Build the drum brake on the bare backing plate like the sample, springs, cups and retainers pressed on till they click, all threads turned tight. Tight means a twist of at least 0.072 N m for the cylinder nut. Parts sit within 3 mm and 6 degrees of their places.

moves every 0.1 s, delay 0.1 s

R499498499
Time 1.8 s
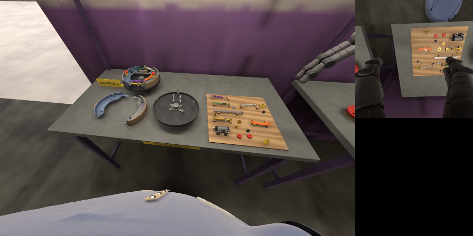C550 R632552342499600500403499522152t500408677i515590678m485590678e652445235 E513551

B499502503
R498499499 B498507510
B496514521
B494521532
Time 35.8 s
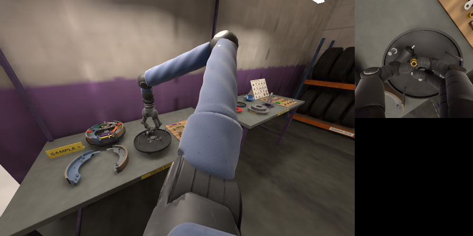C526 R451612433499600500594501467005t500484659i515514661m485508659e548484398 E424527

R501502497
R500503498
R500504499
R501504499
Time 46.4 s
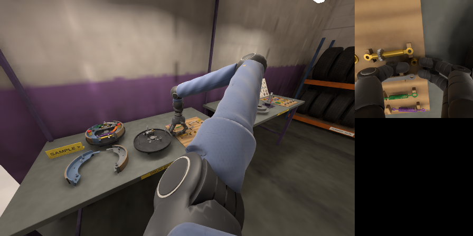C526 R499637452500600499405500468020t500478658i515520660m485520660e580505393 E424527

R500503498
hold
hold
R500500499t500504500i500496500m500496500
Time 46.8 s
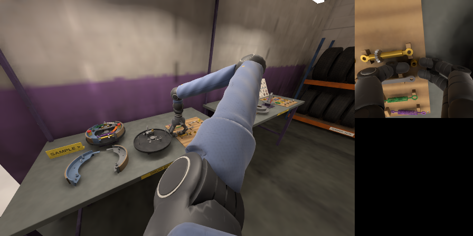C526 R499638452500600499405500468019t500478658i515520660m485520660e580506394 E424527

R500499499
Rt500504500i500496500m500496500
Rt500503501i500496501m500496501
Rt500503501i500496501m500496501
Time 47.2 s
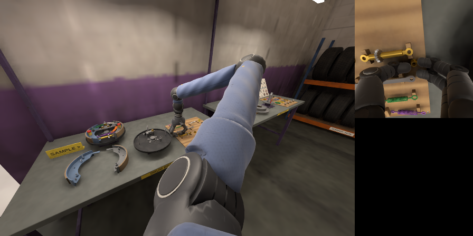C526 R499638452500600499405500468011t500482658i515516659m485516659e580505394 E424527

Rt500503500i500496500m500496500
Rt500498500i500501500m500495500
Rm500495500
Rm500495500
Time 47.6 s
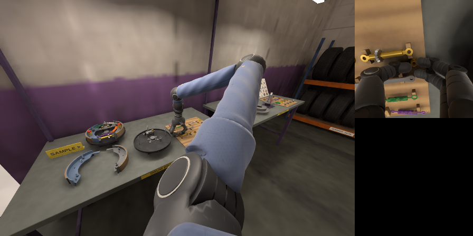C526 R499638452500600499405500468007t500483659i515515660m485511660e580505394 E424527

Rt500502500i500499500m500501500
Rt500504499i500497499m500500499
hold
R501497499
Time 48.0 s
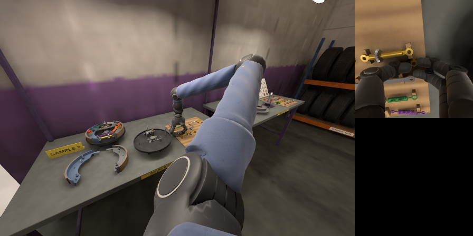C526 R499638452500600499405500468006t500484658i515515660m485509659e580505394 E424527

R500490499t500503499
R499480498500499500500
R497470497500496500500t500501499e501494497
R493463496500490500500e500491496
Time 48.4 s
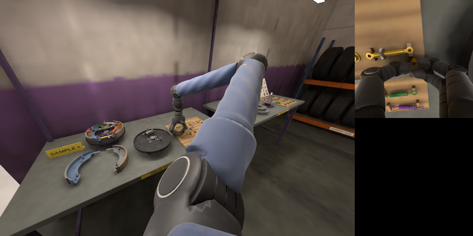C526 R499631452500600499406500466004t500485658i515514660m485509659e581503391 E424527

R485460493500480500500i500498500e494488498
R478459490500471500500e489486500
R473463489500465500500e485487503
R472468488500463499500t500502499i500498499
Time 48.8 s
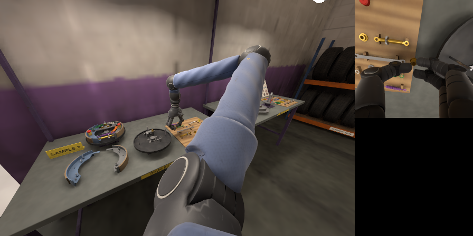C526 R492616449500600500422500438004t500484658i515514660m485509659e580498390 E424527

R471475487499462500500i500497499m500499500
R469480487499462500500
R468487486500462500500t500503499
R467492485500463500500m500499500
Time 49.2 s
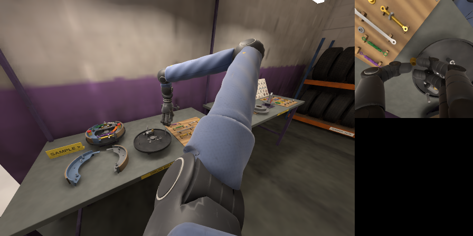C526 R478606443500600500474500403003t500485658i515514660m485508659e570491392 E424527

R466495485500463501500i500497498
R466497485500463501500i500496498
R465499484500463500500m500499500
R464499484500463500500
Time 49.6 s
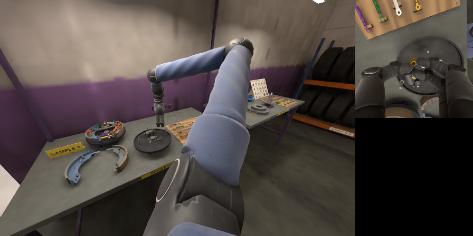C526 R465605438500600500523500403003t500485658i515514660m485507659e563490395 E424527

R463499484500465501500
R462499483500468501500
R466504484500474501500
R472509487500480500500
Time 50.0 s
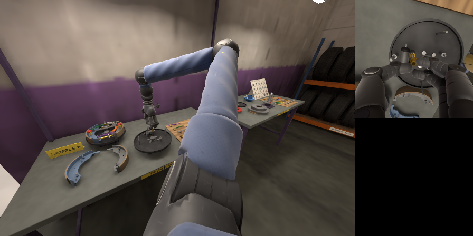C526 R448606431500600500567500426002t500485658i515514660m485507659e552491401 E424527

R483513491499488501500e482504507
R493513495t500502500e488494500
R500506498500500501500e494493498
R501500498e498500501
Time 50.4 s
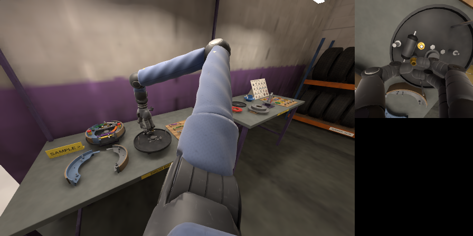C526 R442611428500600499577499437002t500486659i515513660m485507659e543490403 E424527

hold
hold
hold
R501499498
R501499496
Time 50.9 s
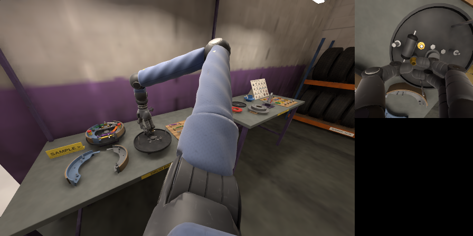C526 R442612428500600499577500436002t500486659i515513660m485507659e543490403 E424527

R501499496
R500500496
R500501497
R501503499
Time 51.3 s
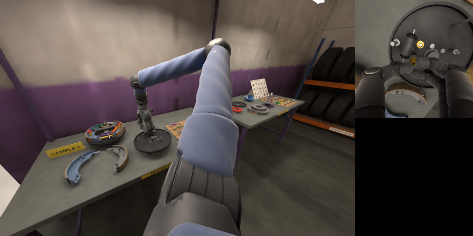C526 R442612427499600499577500436002t500486659i515513660m485507659e543490403 E424527

R501503499
R501498499
R501498499
hold
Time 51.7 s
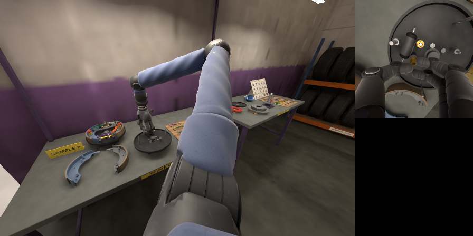C526 R442613427499600499577500436002t500486658i515513660m485507659e543491404 E424527

hold
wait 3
R501497499
R501495499
hold
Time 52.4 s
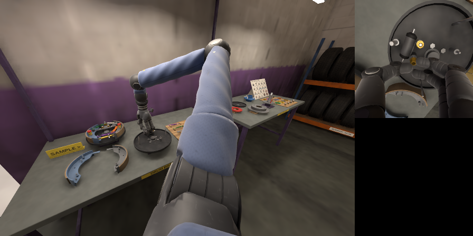C526 R442613427500600499577500436002t500486659i515513660m485507659e543491403 E424527

hold
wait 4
R501498498
hold
hold
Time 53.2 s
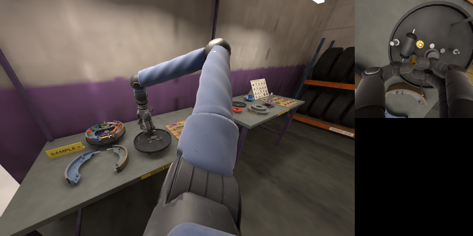C526 R442612427499600499577500436002t500486659i515513660m485507659e544490403 E424527

hold
R500498498
R499498497
R499499497
R500502498
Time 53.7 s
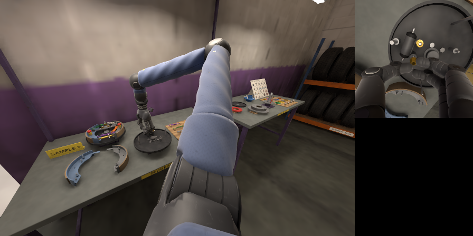C526 R442612427500600499577500436002t500486659i515513660m485507659e543490403 E424527

R500504499
R500504499
R501504499
R501504498
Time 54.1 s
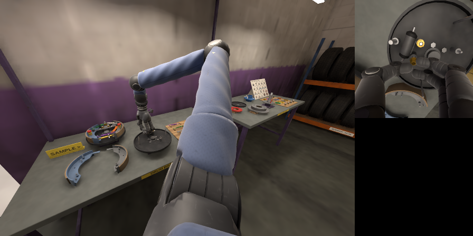C526 R442614427500600499577500436002t500486659i515513660m485507659e543491404 E424527

R501504498
R501498499
hold
hold
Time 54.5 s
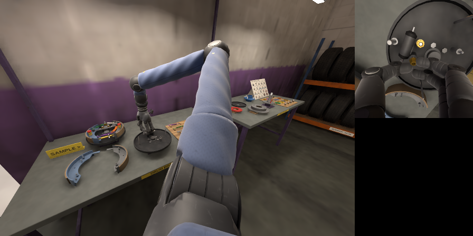C526 R442615427499600499577500436002t500485659i515513660m485507659e543492404 E424527

hold
hold
hold
hold
R500499498
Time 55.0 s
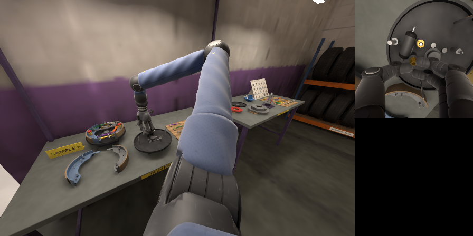C526 R442615427499600499577500436002t500485659i515513660m485507659e543492404 E424527

R500500498
R501502498
R501503499
R501503499i500497500
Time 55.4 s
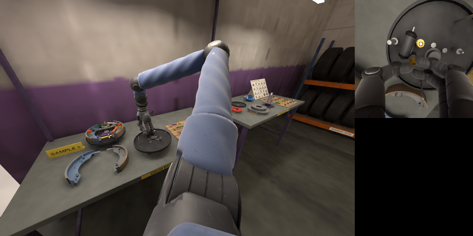C526 R442615426499600499577500436002t500486659i515513659m485507659e543492405 E424527

R500503499t500503498
R500502499i500497499
Rt500502499
Ri500497499
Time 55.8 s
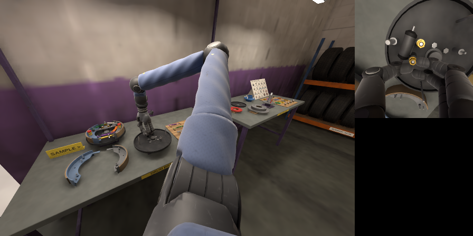C526 R442617426500600499577500436000t500487657i515513660m485507659e543493405 E424527

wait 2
Rt500498500i500500499m500504501
Rt500494501i500503499m500509501
Rt500493501i500505499m500511501
Ri500505500
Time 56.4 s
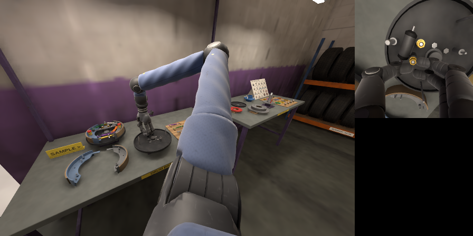C526 R442617426499600499577500436007t500484658i515515660m485512660e543493405 E424527

Ri500503500
hold
hold
R501495498
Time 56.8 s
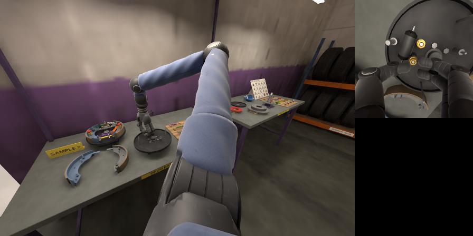C526 R442617426499600499577500436015t500480659i515519660m485518660e543493405 E424527

R501488499
R501479499
R500472498
R500471498
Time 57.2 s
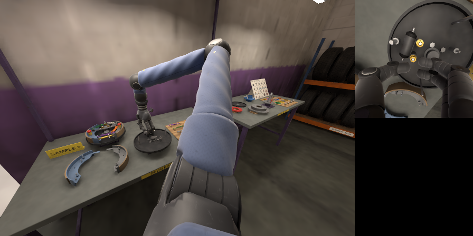C526 R442609426499600499577500436016t500480659i515519660m485518660e544489402 E424527

R500474499
R501481500
R501490499
hold
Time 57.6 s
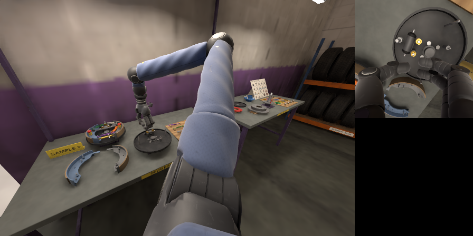C526 R442602427499600499577500436016t500480659i515519660m485518660e544485400 E424527

hold
hold
Rt500494506i500505506m500506506
Rt500475517i500525517m500525517
Rt500451520i500551520m500551520
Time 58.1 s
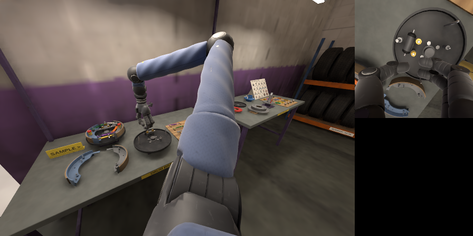C526 R442602426499600499577500436033t500472667i515527668m485527668e544485400 E424527

Rt500444512i500559511m500559511
Rt500458502i500540502m500541502
Rt500474496i500524496m500524496
hold
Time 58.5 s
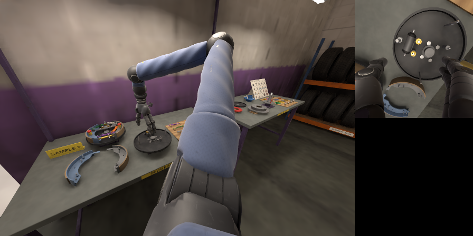C526 R442602426499600499577500436144t500416679i515583680m485583680e544485400 E424527

hold
R504499491500502500500
R508500483500504500500
R512500475500509500500
